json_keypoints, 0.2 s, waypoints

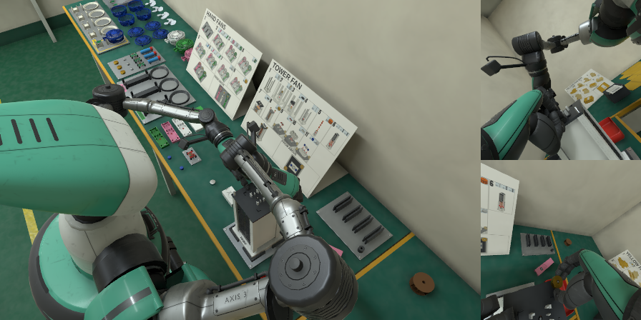R 427 -93 250, 0 1 -100, 74 -67 -1, 21, tips 9 27 124, 22 64 126, 6 62 125, -10 42 56, -22 42 51. L 379 0 239, 1 -71 -70, 2 70 -71, 0, tips 21 -44 80, 17 -51 125, 6 -43 75, -10 -40 66, -22 -39 60. Base. Camera 117 -419 985, 31 53 -79, 83 -55 -4
{"right": {"points": [426.9, -93.9, 369.6, 411.5, -79.2, 249.7, 441.8, -106.8, 249.4], "thumb": [9.4, 27.1, 123.8], "index": [22.3, 64.1, 125.7], "middle": [6.2, 62.1, 125.0], "ring": [-9.8, 42.4, 56.0], "little": [-22.1, 42.0, 50.7]}, "left": {"points": [377.5, 85.4, 323.7, 378.7, 7.2, 232.1, 378.4, -6.9, 246.3], "thumb": [21.4, -44.3, 80.4], "index": [16.7, -50.8, 125.3], "middle": [6.1, -43.4, 74.7], "ring": [-9.7, -40.4, 66.2], "little": [-22.0, -38.9, 59.9]}, "base": [0.0, 0.0, 0.000]}

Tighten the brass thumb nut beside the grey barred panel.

{"right": {"points": [427.9, -94.4, 369.1, 406.9, -74.7, 249.3, 447.9, -112.1, 248.9], "thumb": [15.1, 19.9, 123.8], "index": [23.1, 69.8, 125.2], "middle": [6.2, 71.0, 124.5], "ring": [-9.8, 40.2, 60.7], "little": [-21.6, 39.9, 54.3]}, "left": {"points": [378.7, 82.5, 319.0, 379.7, 5.0, 226.9, 379.4, -9.2, 241.0], "thumb": [21.5, -44.1, 80.2], "index": [15.9, -52.0, 125.1], "middle": [6.2, -43.1, 75.4], "ring": [-9.5, -39.9, 66.7], "little": [-21.8, -38.0, 60.1]}, "base": [0.3, -0.8, 0.000]}
